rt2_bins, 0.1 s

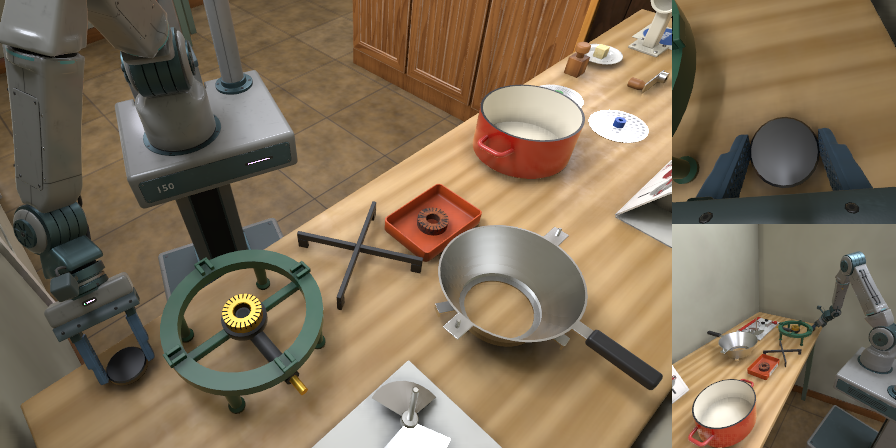R 548 -180 25, 63 11 -77, 17 -99 0, 57. Camera 970 4 657, -64 24 -73, 39 92 -4

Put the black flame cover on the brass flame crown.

0 128 129 142 128 128 130 147
